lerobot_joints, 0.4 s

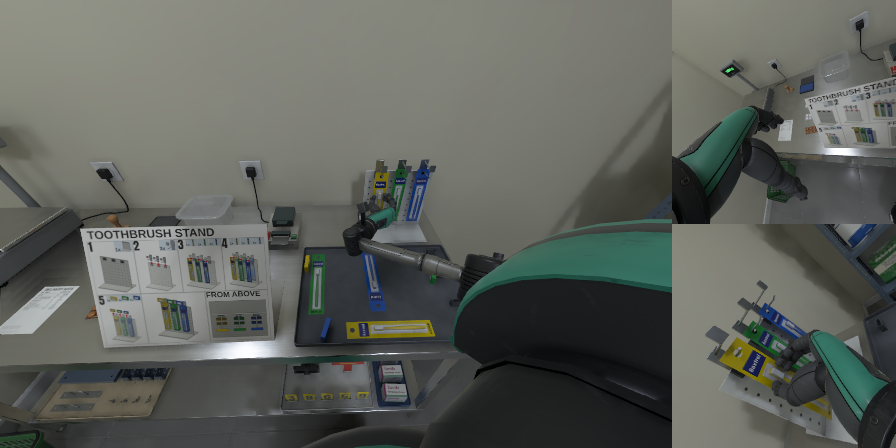R joints 30 43 -46 74 141 87 18, 557 -515 181, 86 -51 3, -50 -86 -3, 21, tips 14 28 124, 24 64 125, 7 64 126, -10 43 55, -22 42 51. L joints 78 58 -34 107 69 -107 34, 459 292 485, 0 1 -100, -100 0 0, 96, tips 15 12 123, 21 -106 124, 4 -106 125, -13 -107 122, -28 -104 102. Torso joints 432. Base. Head -31 39. Camera 75 -45 602, 66 -41 -63, -52 -85 0
{"right_j1.pos": 29.6, "right_j2.pos": 43.1, "right_j3.pos": -46.3, "right_j4.pos": 73.5, "right_j5.pos": 141.3, "right_j6.pos": 86.6, "right_j7.pos": 18.1, "right_grip.pos": 22, "right_thumb_x.pos": 14.3, "right_thumb_y.pos": 27.9, "right_thumb_z.pos": 124.2, "right_index_x.pos": 23.7, "right_index_y.pos": 63.8, "right_index_z.pos": 125.4, "right_middle_x.pos": 6.8, "right_middle_y.pos": 64.3, "right_middle_z.pos": 125.9, "right_ring_x.pos": -9.8, "right_ring_y.pos": 42.8, "right_ring_z.pos": 55.5, "right_little_x.pos": -22.0, "right_little_y.pos": 42.1, "right_little_z.pos": 50.5, "left_j1.pos": 78.0, "left_j2.pos": 57.8, "left_j3.pos": -34.4, "left_j4.pos": 106.9, "left_j5.pos": 69.3, "left_j6.pos": -106.8, "left_j7.pos": 33.7, "left_grip.pos": 100, "left_thumb_x.pos": 15.1, "left_thumb_y.pos": 12.0, "left_thumb_z.pos": 123.1, "left_index_x.pos": 21.1, "left_index_y.pos": -105.7, "left_index_z.pos": 124.2, "left_middle_x.pos": 4.0, "left_middle_y.pos": -106.2, "left_middle_z.pos": 125.3, "left_ring_x.pos": -12.5, "left_ring_y.pos": -106.9, "left_ring_z.pos": 121.5, "left_little_x.pos": -28.1, "left_little_y.pos": -104.4, "left_little_z.pos": 102.2, "t1.pos": 431.5, "forward.pos": 0.0, "left.pos": 0.0, "turn_left.pos": 0.0, "pan.pos": -31.4, "tilt.pos": 39.0}

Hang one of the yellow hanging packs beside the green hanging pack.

{"right_j1.pos": 34.2, "right_j2.pos": 39.5, "right_j3.pos": -46.1, "right_j4.pos": 64.0, "right_j5.pos": 140.1, "right_j6.pos": 81.1, "right_j7.pos": 18.6, "right_grip.pos": 7, "right_thumb_x.pos": 17.3, "right_thumb_y.pos": 42.9, "right_thumb_z.pos": 120.2, "right_index_x.pos": 22.6, "right_index_y.pos": 56.2, "right_index_z.pos": 123.4, "right_middle_x.pos": 6.4, "right_middle_y.pos": 56.8, "right_middle_z.pos": 123.3, "right_ring_x.pos": -10.0, "right_ring_y.pos": 42.2, "right_ring_z.pos": 55.8, "right_little_x.pos": -21.7, "right_little_y.pos": 42.1, "right_little_z.pos": 50.5, "left_j1.pos": 78.0, "left_j2.pos": 57.8, "left_j3.pos": -34.4, "left_j4.pos": 106.9, "left_j5.pos": 69.3, "left_j6.pos": -106.8, "left_j7.pos": 33.7, "left_grip.pos": 100, "left_thumb_x.pos": 15.1, "left_thumb_y.pos": 12.0, "left_thumb_z.pos": 123.1, "left_index_x.pos": 21.1, "left_index_y.pos": -105.7, "left_index_z.pos": 124.2, "left_middle_x.pos": 4.0, "left_middle_y.pos": -106.2, "left_middle_z.pos": 125.3, "left_ring_x.pos": -12.5, "left_ring_y.pos": -106.9, "left_ring_z.pos": 121.5, "left_little_x.pos": -28.1, "left_little_y.pos": -104.4, "left_little_z.pos": 102.2, "t1.pos": 431.6, "forward.pos": 0.0, "left.pos": 0.0, "turn_left.pos": 0.0, "pan.pos": -31.4, "tilt.pos": 39.0}
